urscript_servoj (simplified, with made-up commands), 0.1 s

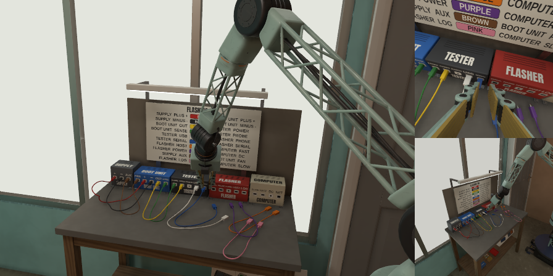R joints 44 50 105 81 -22 -46, 604 -724 98, 7 -57 -82, -99 -12 0, 24. Torso joints 149. Camera 386 554 694, 16 -94 -28, -98 -18 4
servoj([0.7670, 0.8687, 1.8370, 1.4104, -0.3760, -0.8059])
rq_move(220)
set_torso([0.149])

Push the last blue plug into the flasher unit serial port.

servoj([0.7878, 0.8465, 1.9183, 1.1198, -0.3446, -0.6148])
